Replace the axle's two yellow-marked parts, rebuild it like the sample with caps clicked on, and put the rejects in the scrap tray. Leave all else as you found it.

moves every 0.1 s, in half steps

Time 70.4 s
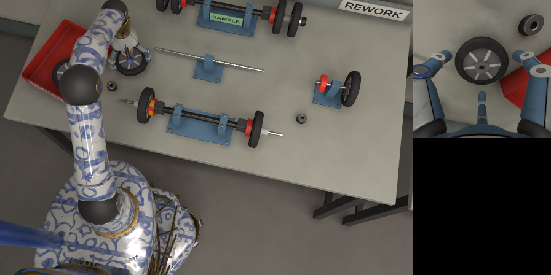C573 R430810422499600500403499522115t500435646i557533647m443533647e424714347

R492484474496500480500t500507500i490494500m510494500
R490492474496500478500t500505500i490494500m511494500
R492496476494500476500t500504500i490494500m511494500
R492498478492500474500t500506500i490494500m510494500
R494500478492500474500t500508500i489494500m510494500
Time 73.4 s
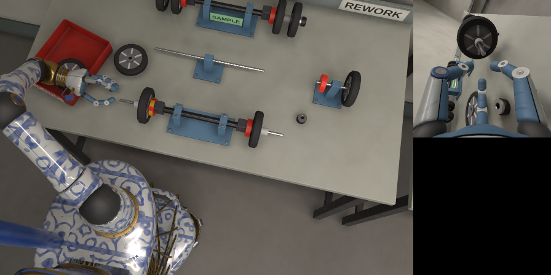C573 R420805385596519478482598504035t500474646i522513647m478513646e371736341

R498498470494500478500
R510498472496500484500
R528498476498502490500
R550498480500502494500
R562500482500500498500e508488500
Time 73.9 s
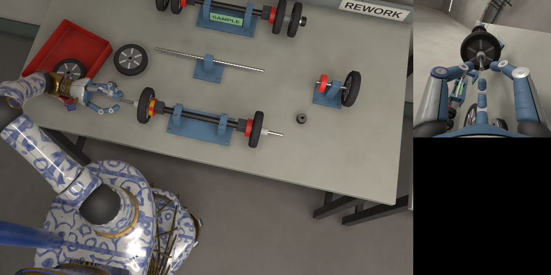C573 R426804378597504478496600502035t500474646i522513647m478513646e369738340

R560500484e508488500
R552500488500500498500t500502500i497498500m502499500
R542500492t500504500i495497500m504498500
R532500492498500498500
R518500494t500504500i495497500m504498500
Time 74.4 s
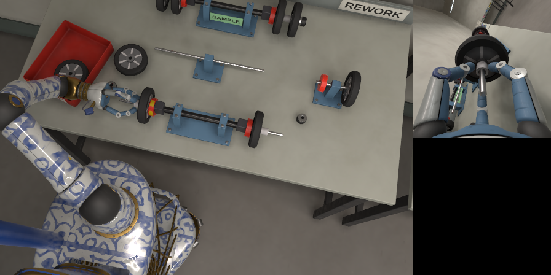C573 R439804375597503478497600501029t500477646i518511647m481511647e371736341

R506500498500500500500t500504500i495497500m504497500
Rt500504500i495497500m504497500
Rt500504500i495497499m504497500
Rt500499500i498499499m501500500
Rt500505498i491495495m508496496
Rt500511494i484490490m516491491
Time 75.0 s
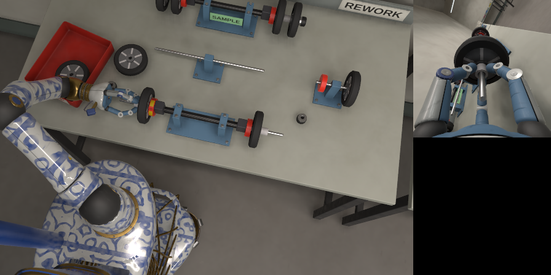C573 R439804374597503478497600501021t500480646i515508647m484509647e371736341

Rt500516492i479488486m520488487
R498500502t500513494i482490489m516491490
R482500506t500509496i485492492m513493493
R462500510500500502500
R444500514
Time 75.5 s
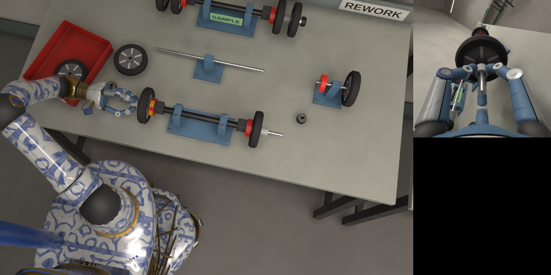C573 R436804375597503478497600501018t500482646i514508646m486508646e370737340

R438498516500500502500t500510496
R438498516500500502500i484491491m514492492
R442498514500500504500t500512495i482490490m516491491
R454498512502500508500t500514494i480489488m517489490
R468498508504500516500t500512494i482490490m515491491
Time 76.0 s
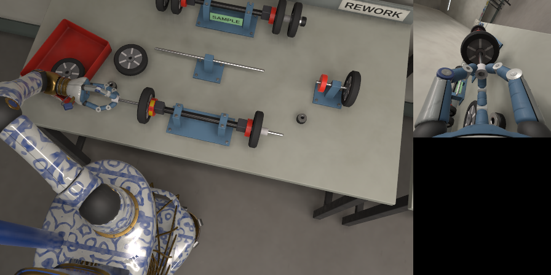C573 R421804378597507478494600501018t500482646i514508646m486508646e368738339

R480500504506500524500t500511495i485492491m514492492
R486502502508500532500t500510495i486492492m513493493
R488504500510500536500
R488504500510500538500
R488506500508500540500
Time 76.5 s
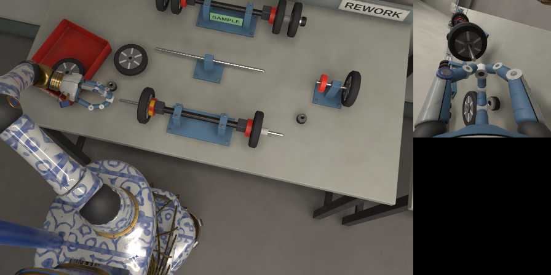C573 R416805379592533479468594508018t500482646i514508646m485508646e374726335

R490506498508500538500
R492506498510500538500
R490506498510500538500
R490506498508500538500e540456476
R490506498508500538500
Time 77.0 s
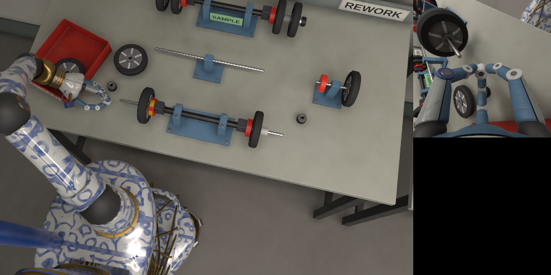C573 R412808379572568484434574515018t500482646i514508646m485508646e385713330

R490504498510502538500
R490504498510502538500
R490504500508500538500
R490504500508500538500
R490506498510500538500
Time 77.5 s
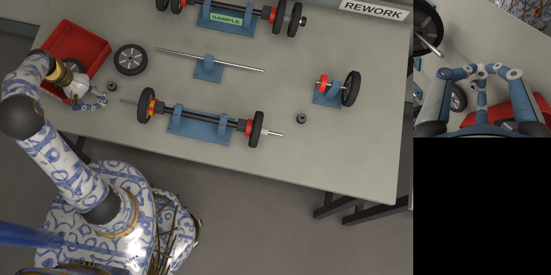C573 R409810379547588489415548520018t500482646i514508646m485508646e398703324

R490506498510500538500
R490506498508500540500
R492508500508500538500t500511495i485492492m514492493
R494512500508500536500i486492492m513493493
R496514498508500534500i485492492m514492493
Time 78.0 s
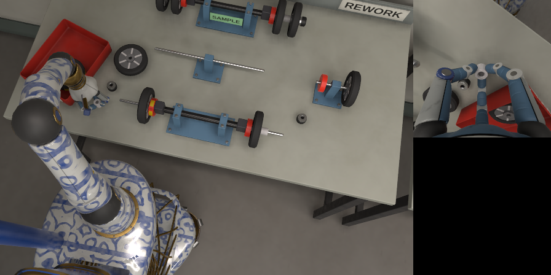C573 R405813379510599498403511523018t500482646i514508646m485508646e410697319

R500518498506500526500t500513494i483490490m516491491
R502522500504500516500t500514493i481489489m518490489
R500526500t500510495i486492493m513493493
R500526498t500508497i490494495m510495495
R500516500t500503499i496498498m503498498
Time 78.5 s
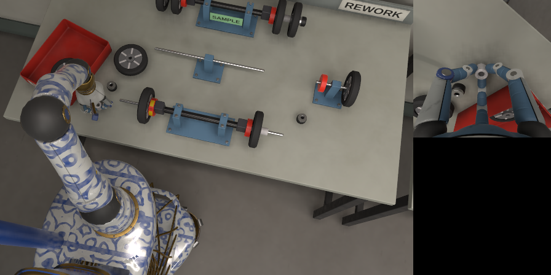C573 R404819379497600501403497523018t500482646i514508647m485508646e413698322

Rt500499500i500500499m499500500
Rt500499500i501501500m499500500
Rt500498500i501501500m499501500
Rt500498500i502501500m498501500
Rt500497500i503501500m497502500
hold
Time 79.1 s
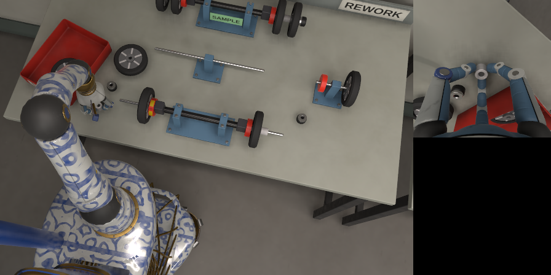C573 R405820379497600501403497523025t500478646i516509647m482510646e413698322

R500500500t500499500i504502500
Ri503502500m499501500
Rm499501500
Rt500499500
hold
hold
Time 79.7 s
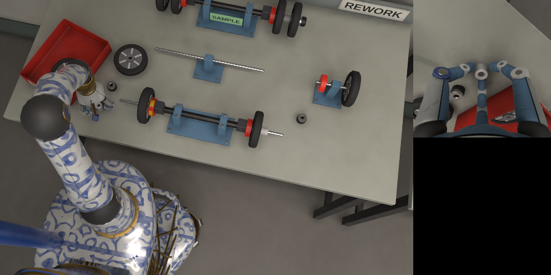C573 R404820379497600501403497523031t500476646i520511647m480511646e413698322

R500480500
R500464500t500497500i503502500m497502500
R500462498498500494500t500491500i508505500m492505500
R500470500496500488500t500486500i512507500m488507500
R500480500496500482500t500483500i515509500m485509500
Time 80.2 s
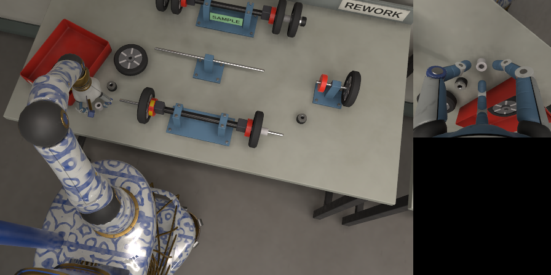C573 R405812379503600499403503523051t500466646i529516647m472516647e413696318

R504486500494500476500t500482500i516510500m484510500
R506490500494500472500t500482500i517510500m483510500
R506492502494500472500t500482500i517510500m483510500
R506494502494500472500t500482500i517510500m483510500e464514512
R508496500492500472500t500482500i517509500m483509500
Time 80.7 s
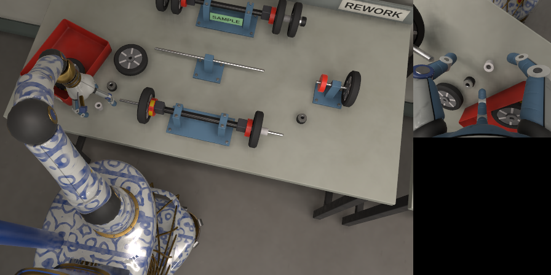C573 R407810379528596494407528522107t500438647i553531647m447531647e406699320

R508496500494500472500t500485500i513508499m486508499
R508498502494500474500t500491500
R508498500494500474500m496502500
R508498500494500472500
R508498500492500472500i501500500
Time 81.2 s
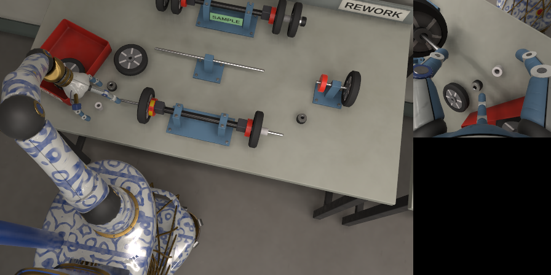C573 R410809379551585489417552520131t500426647i563537646m436537647e397703324

R508498500492500474500
R510496502494500474500
R510496500494500472500
R508498502494498472500
R508498502494500474500
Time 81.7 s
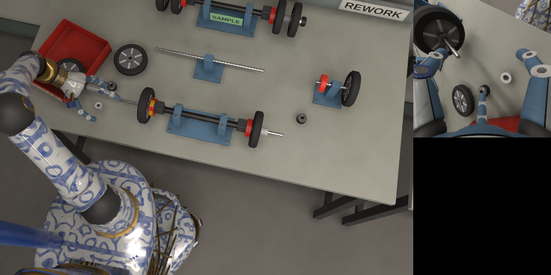C573 R413808379570569484433572516132t500426647i564537646m436537647e388710329

R508496500494500474500
R508496500494500472500e460534512
R508496500492500472500
R508496500492500474500
R508496500494500474500
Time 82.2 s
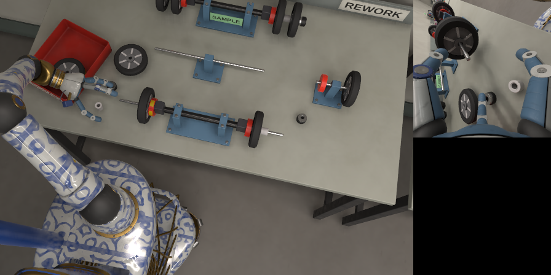C573 R415806379585549480452587511132t500426647i564537646m436537647e379719333

R508496500494500472500
R510496502494500472500
R510498500494500474500
R508498500494498474500
R508498500494498472500
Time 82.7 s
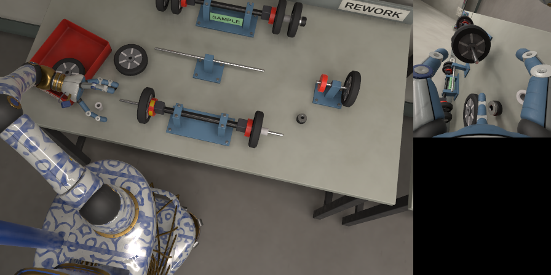C573 R418804379595525479476597506132t500426647i564537646m436537647e372729337

R512498498494500472500
R514500496494500474500
R520500496494500480500
R528500494496500486500
R546500490498500492500
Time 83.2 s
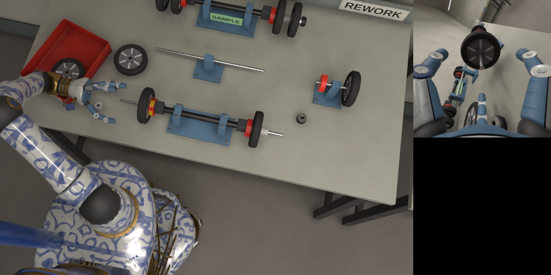C573 R424804378597505478495600501132t500426647i564537646m436537647e368738339

R560500484
R568500482
R566500484500500498500e510492504
R558500486
R550500488t500503500i497498500m502499500
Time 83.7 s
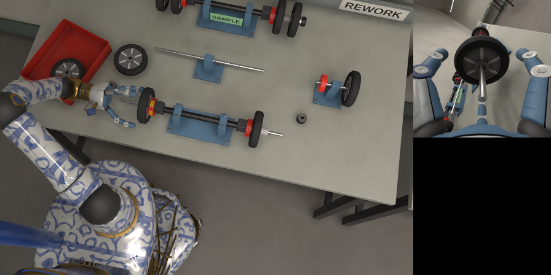C573 R441804374597503478497600501132t500426647i564537646m436537647e372735341

R540500490t500505500i495497500m504498500
R530500492t500505500
R516500496500500498500i495497500m503498500
Rt500502500i495497500m503498500
R502500500i495497500m503498500
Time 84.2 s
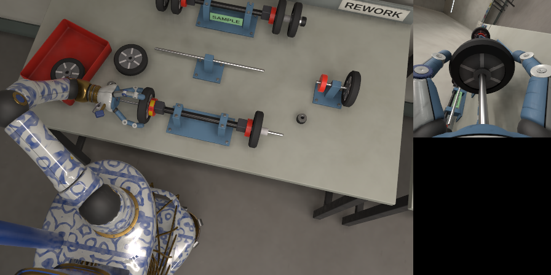C573 R446804373597503478497600501119t500432647i557533646m441534647e373735342

Rt500502500i499500500m504498500
Rt500503500m504498500
Rt500504500m500501500
Rt500508501i486492501m511494501
Rt500529499i459476495m538478496
Rt500548492i439465479m560465480
Rt500555487i434462471m565462472
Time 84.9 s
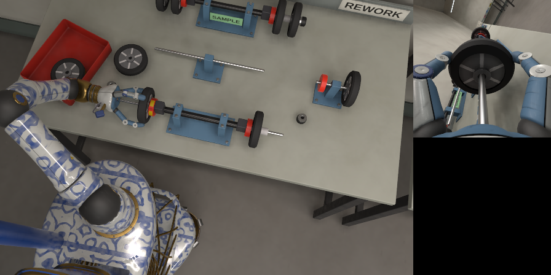C573 R446804373597503478497600501112t500436647i555532646m445531647e373735342

R498498500m565463472
R482498504500500502500
R464500510
R448500514
R442500514
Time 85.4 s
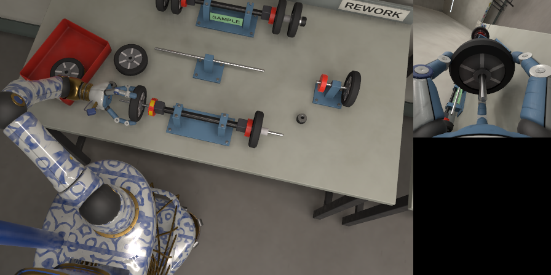C573 R438804375597504478497600501111t500437647i555532646m445532647e372735341

R438500514500500502500
R440498516
R440500516
R442500516
R448496516500500504500
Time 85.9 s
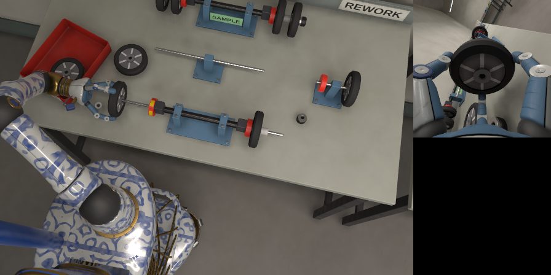C573 R423804378597504478496600501111t500437647i555532646m445532647e368739340

R460494520502500508500
R480490526504500514500
R498486532506500520500
R508484534508500528500
R512484534508500534500
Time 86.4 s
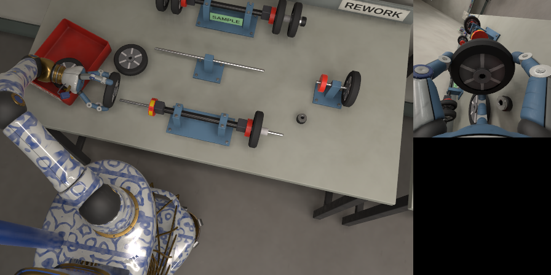C573 R418802386595521478480598505111t500437647i555532646m445532647e373734340

R514486532508498536500t500552488m566464472e538450494
R516488534510498538500e540452494
R514488532510500536500
R516488534510500538500
R516490534508500538500
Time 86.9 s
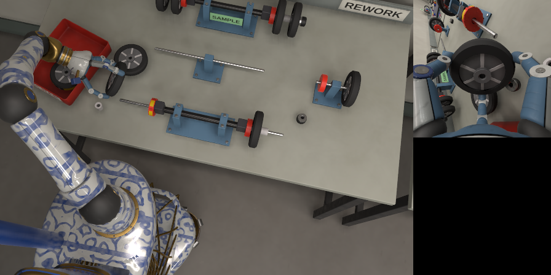C573 R422799396580557482444582513111t500437647i555532646m445532647e384721339

R516490534508500536500
R514492534510500536500
R516492534510500538500
R516494534510498538500
R516494534510498536500i434463471
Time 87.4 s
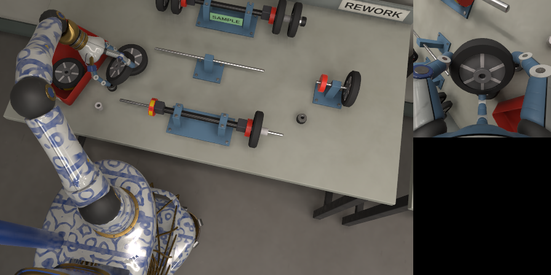C573 R425799405556582487420557518111t500437647i555532646m445532647e398713340

R514494532510500536500
R516496534510500538500
R516496534510500538500
R516498534508500536500
R514500536510500538500
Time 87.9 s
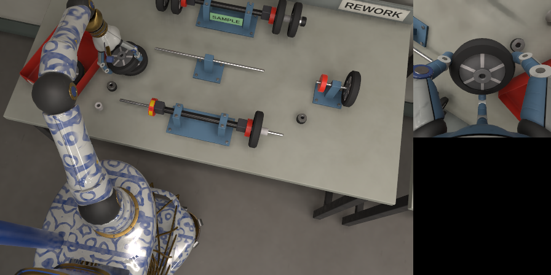C573 R428798415524597494406525522111t500437647i555532646m445532647e411710341

R514504534510500538500
R514506532508500534500
R512512530506500528500
R508522524506500520500
R506524514504500512500
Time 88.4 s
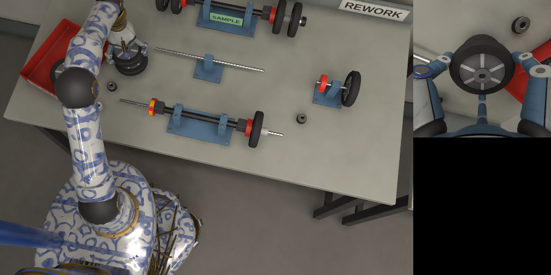C573 R430802423499600501403499523111t500437647i555532646m445532647e423713345

R504516506502500506500
hold
hold
hold
R498516498
R498532498i434464471
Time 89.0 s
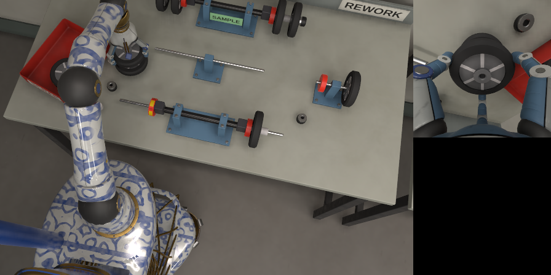C573 R430805423497600501403497523111t500437647i555532646m445532647e424714347

R500532498
R502526498t500542494i446471484m553471485
R500514498t500514500i480489500m520489500
R500504500t500499500i501500500m500501500
Rt500499500i501500500m499501500
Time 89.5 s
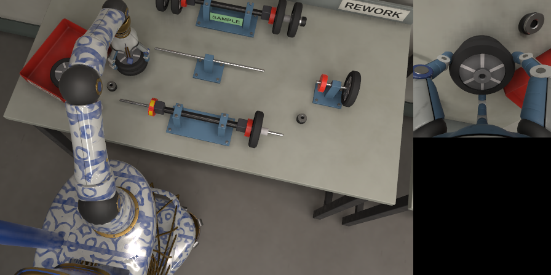C573 R430811423497600501403497523114t500436646i556533646m444533647e424715348

Rt500498500i501501500m499501500
Rt500498500i501501501m499501501
Rt500494500i504502501m496502501
Rt500491500i508504500m492504500
R500500500t500494500i505502500m494503500
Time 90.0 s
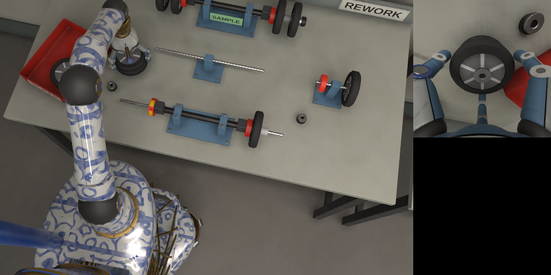C573 R430811423497600501403497523123t500431647i560535647m440535647e424715348

Rt500498500i501500500m498501499
Rt500502500m501499499
Rm502498499
hold
Rm501500500
R500500500
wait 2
R500480500
R500460498t500502500i498499500m503498500
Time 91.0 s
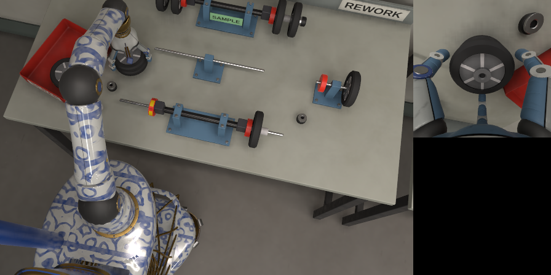C573 R430810423497600501403497523128t500428647i563536647m438536646e424715348

R498450492500500496500t500508500i493496500m507495500
R498452488498500492500t500511500i490494500m511494500
R494464476496500486500t500510500i490494500m511494500
R492476466494500478500t500507500i490494500m511494500
R490486458492500470500t500504500i490494500m511494500e452484476
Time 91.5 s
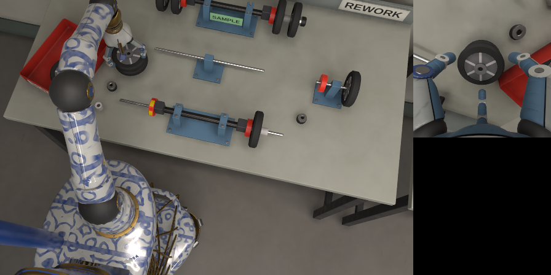C573 R429799418508600499403508523102t500440647i551530647m451529646e420709342

R488492456490500464500t500504500i490494500m505497500
R486496452490500462500t500506500i496498500m504497500
R486496452490500462500t500508500i496498500m503498500
R486498452490500462500t500504500i499500500m501499500
R484502454490500462500t500501500i492496499m507496499
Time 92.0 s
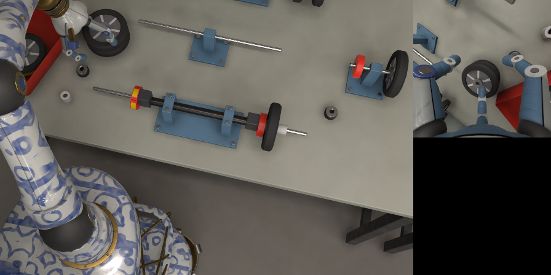C573 R427797405540591492411541520084t500449647i543525647m458524646e407707336

R486504452490500462500t500501500i498499500m501499500
R486504452490500462500t500503500i497498500m503498500
R484506454490502464500t500511499i490494499m510494499
R484508454490502464500t500503500i502501500m499501500
R484508454490500462500t500501500
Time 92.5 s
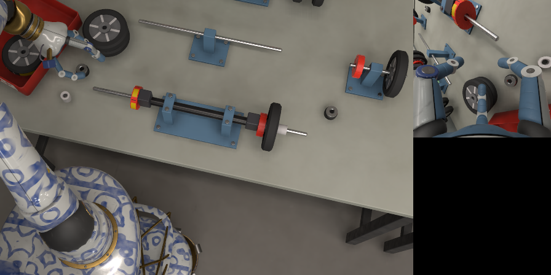C573 R424798394566574485428568517069t500454646i535521646m464520646e395710334

R486508454490500462500
R488512454490500466500
R492514456492500470500
R502512462494500478500
R514510468496500486500
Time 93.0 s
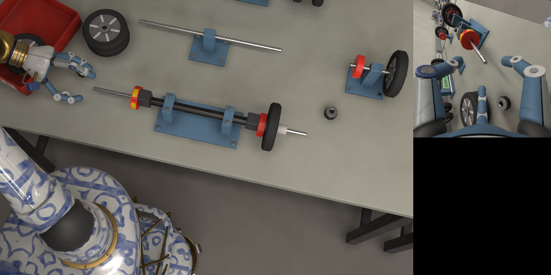C573 R422800380586547481454588510078t500453646i541524647m460523646e384716333

R536506474498502494500e496498494
R556502482
R566500484
R570500484500500500500
R568498482
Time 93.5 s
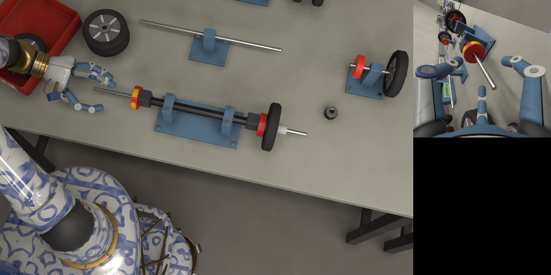C573 R437801375587544480457590510078t500453646i541524647m459523646e387713332

R568498482
R560500486
R552500488t500503500i498498500m502499500
R540498490t500508500i493496500m507496500
R530498492t500502500i497498500m503498500
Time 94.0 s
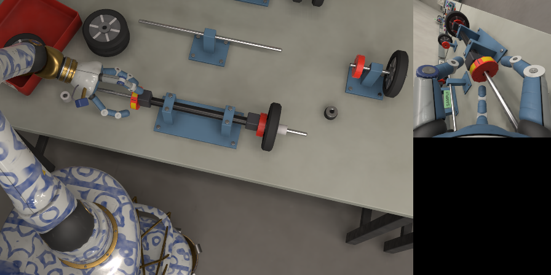C573 R452801371587544480457590510074t500456647i539523647m461523646e393710332

R516500496t500507499i490495499m510494499
Rt500503500i497499500m502499500
Rt500505500i496498500m504498500
Rt500502500i496498499m504498500
Rt500508498i487493497m513493497
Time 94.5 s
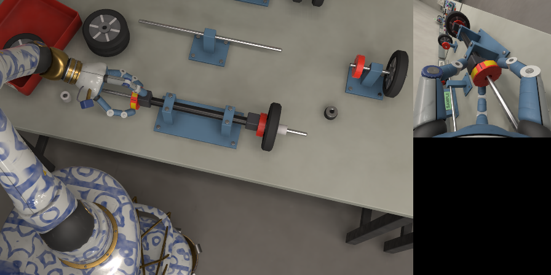C573 R454801371587544480457590510062t500462646i534519646m466519646e393710332

R502500500t500513496i480488493m520489493
Rt500513496i479488493m521489493
R500498500t500495502i498501501m501501501
R488496502t500492503
R474498506500500498500t500492503
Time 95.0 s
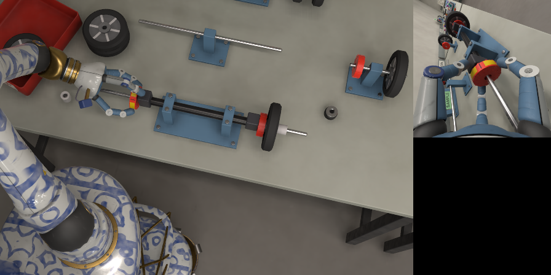C573 R453801371588544480457590510061t500464647i534519647m466519647e393710332

R474500506498500492500t500496501i496500500
R482500506496500486500t500503500i498500500m502500500
R486502504496500484500t500506499i498500499m502500499
R488502502496500484500i499499499
R488500502496500484500t500506500
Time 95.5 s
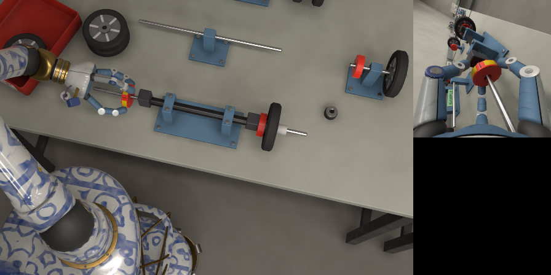C573 R448801372592533479468594508059t500466646i534520647m466519647e387716335

R488500502496500484500t500505500m501500500
R488502504496500482500t500504500i499500500
R488502504496500482500t500505500
R488502502496500484500t500505500
R488502502496500484500t500505500
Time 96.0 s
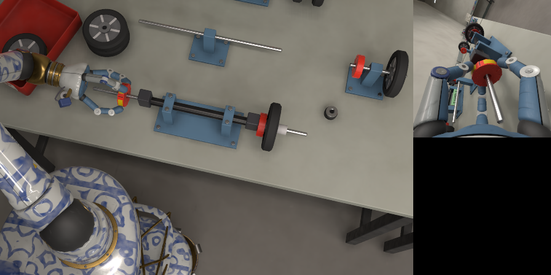C573 R445801373596518478483598504055t500474647i535520647m465520647e380724339

R490502502496500482500t500505500
R490502504496500484500t500505498i491495498m509495498
R488502504496500486500t500510495i483490495m517490495
R488502502496500488500t500515492i476486491m523486491
R492500502t500515493m522487492
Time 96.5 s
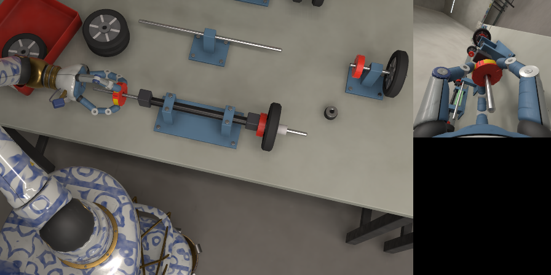C573 R442801374597502477498600500050t500476646i533519647m467518646e375732342

Ri478488492m522488492
Rm522489492
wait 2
R496498502502500506500e498494494
R494498502504502512500
R494498502504502514500
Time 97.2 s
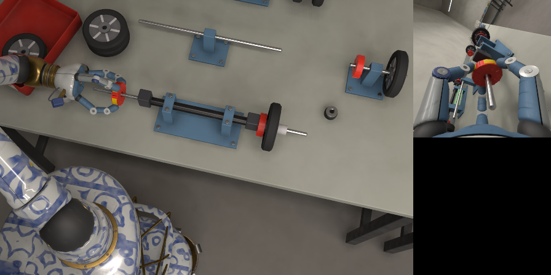C573 R441801374597507477494600502050t500477646i533518647m467519646e375731341

R496500502504502516500
R480500504502502510500
R462500510
R448500514
R444500514
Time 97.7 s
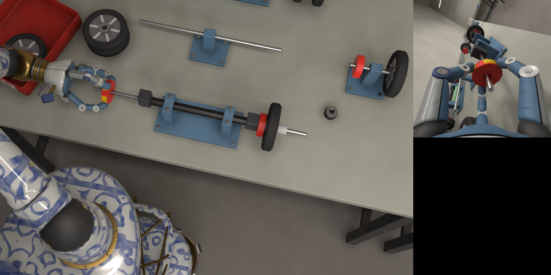C573 R434801376596514476487599503050t500476646i534518647m468519646e375729339

R442500514
R442500516500500502500i477489492
R444496520502500504500
R446492528504502508500
R454488534506504516500
